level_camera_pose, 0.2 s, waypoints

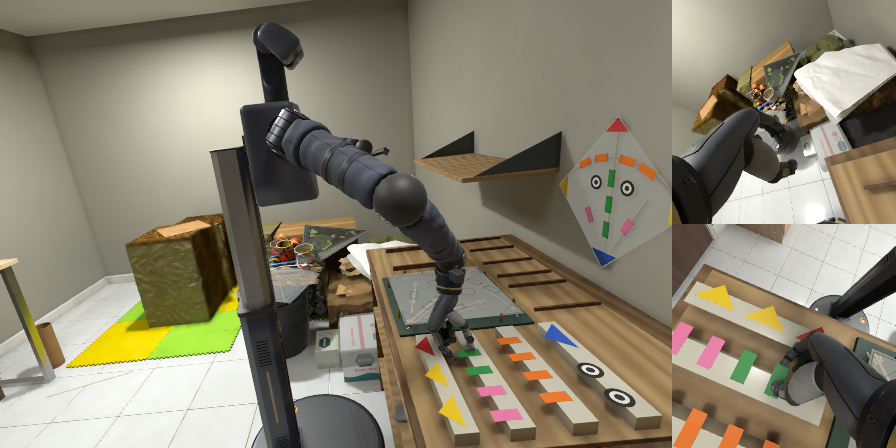R 242 538 686, 46 82 -34, -87 49 -1, 15, tips 15 26 124, 15 68 125, 6 44 74, -10 41 66, -21 39 59. L 102 284 1527, 0 100 0, 19 0 -98, 33, tips 15 -23 125, 24 -71 126, 6 -71 125, -10 -40 66, -21 -39 59. Base. Camera 1427, -3 27 96, 99 11 0
R560634422546582466413549499015t500500500i500500500m500500500r500500500l500500500 L525571632500600500519500402033t500500500i500500500m500500500r500500500l500500500 B500500500

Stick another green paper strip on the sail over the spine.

R560634421546582466413549499009t500504500i500497500
